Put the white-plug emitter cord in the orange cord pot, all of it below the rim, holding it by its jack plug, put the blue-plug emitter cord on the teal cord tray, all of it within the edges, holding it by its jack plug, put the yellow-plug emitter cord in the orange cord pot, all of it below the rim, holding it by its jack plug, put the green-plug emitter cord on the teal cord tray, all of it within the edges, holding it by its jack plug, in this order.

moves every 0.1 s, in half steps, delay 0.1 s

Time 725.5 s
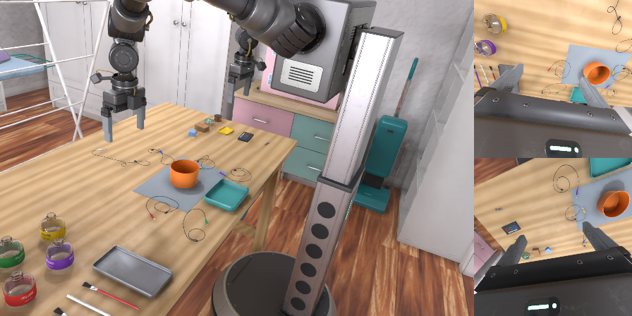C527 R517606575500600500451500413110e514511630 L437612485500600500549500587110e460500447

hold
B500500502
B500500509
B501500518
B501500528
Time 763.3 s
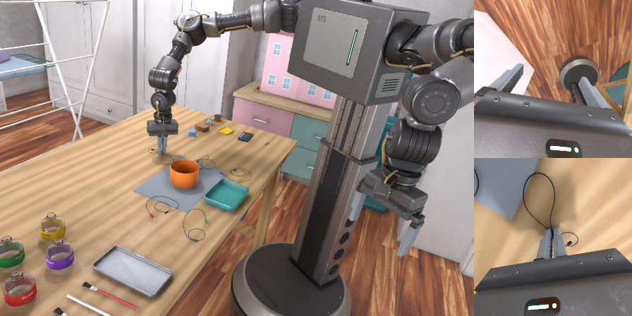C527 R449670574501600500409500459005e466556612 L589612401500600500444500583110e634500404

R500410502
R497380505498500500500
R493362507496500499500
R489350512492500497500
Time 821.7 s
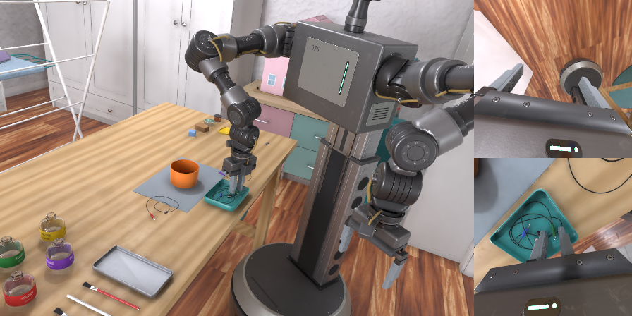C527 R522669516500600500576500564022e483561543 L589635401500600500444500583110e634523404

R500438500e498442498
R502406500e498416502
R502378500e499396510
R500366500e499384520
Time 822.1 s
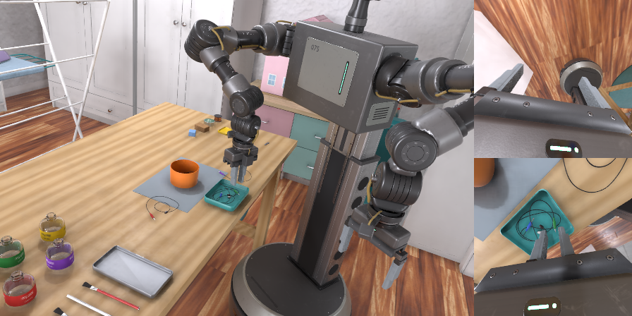C527 R523658516500600500577500564022e482551543 L589635401500600500444500583110e634523404

R500364500e502382528
R500380502e506396529
R500400502
R500432500
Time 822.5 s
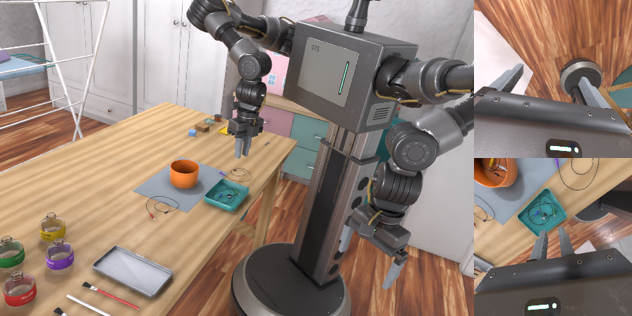C527 R523632516500600500577500564022e483528548 L589635401500600500444500583110e634523404

R500460498
R500484500
R500496500500500500500
hold
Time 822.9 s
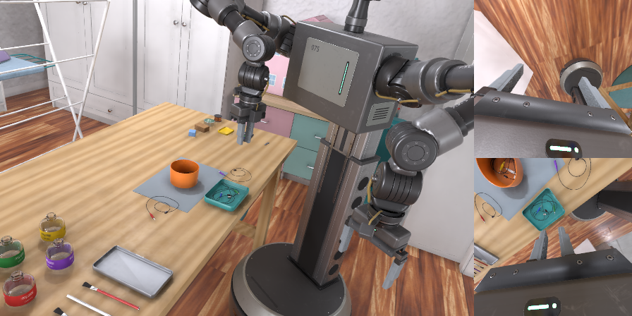C527 R523622516500600500577500564022e484521551 L589635401500600500444500583110e634523404

hold
hold
hold
hold
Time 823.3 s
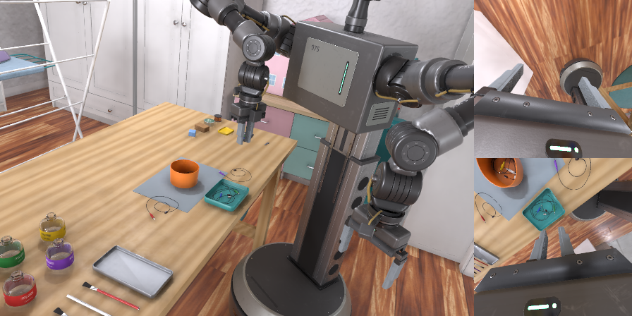C527 R523622516500600500577500564022e484521551 L589635401500600500444500583110e634523404

hold
hold
hold
hold
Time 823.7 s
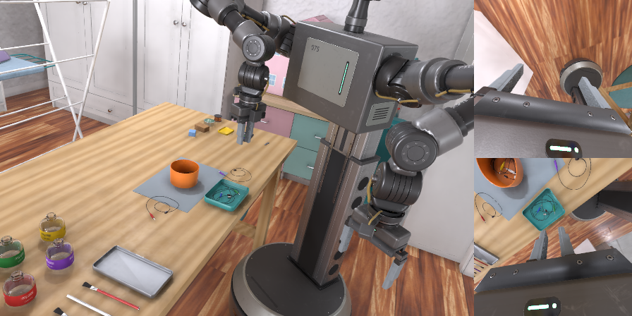C527 R523622516500600500577500564022e484521551 L589635401500600500444500583110e634523404

hold
hold
hold
hold
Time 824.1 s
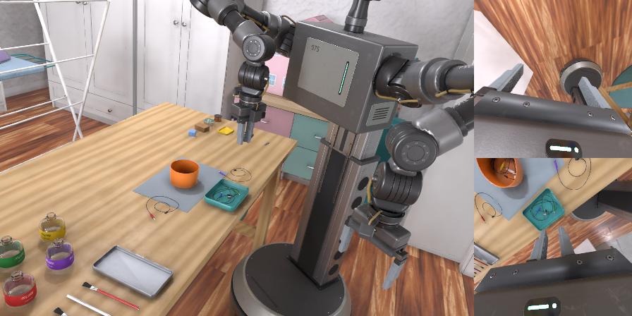C527 R523622516500600500577500564022e484521551 L589635401500600500444500583110e634523404

hold
hold
hold
hold
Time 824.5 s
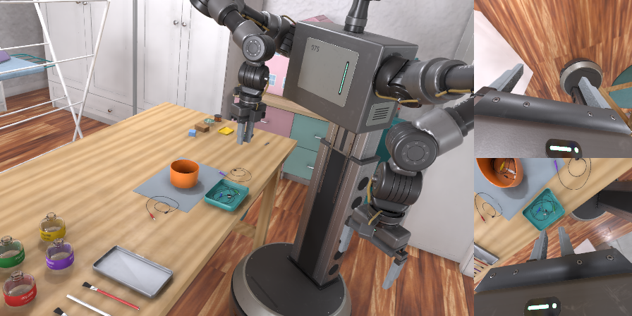C527 R523622516500600500577500564022e484521551 L589635401500600500444500583110e634523404

done
